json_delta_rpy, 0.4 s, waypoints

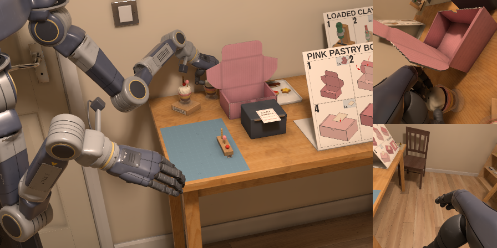R 410 -219 203, 12 43 -89, 99 -12 8, 96, tips 15 -12 123, 21 106 124, 4 106 125, -13 107 122, -28 104 102. L 504 548 56, 1 33 -94, -100 -6 -3, 26, tips 16 -18 107, 17 -75 108, 6 -44 64, -10 -43 57, -22 -41 52. Base. Camera 586 -1042 828, -10 86 -51, 99 7 -7

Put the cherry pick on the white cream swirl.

{"right": {"position": {"x": 0.1, "y": 0.2, "z": 0.0}}, "left": {"position": {"x": -0.3, "y": -0.2, "z": 3.2}, "grip": 0.33, "thumb": {"thumb_x": 0.3, "thumb_y": 3.1, "thumb_z": 0.2}, "index": {"index_x": 0.0, "index_y": -4.0, "index_z": 0.0}, "middle": {"middle_x": 0.0, "middle_y": 1.0, "middle_z": 5.0}, "ring": {"ring_x": 0.0, "ring_y": 2.0, "ring_z": 4.0}, "little": {"little_x": 1.0, "little_y": 2.0, "little_z": 3.0}}, "base": {"forward": -0.1, "left": 0.0, "turn_left": 0.0}}
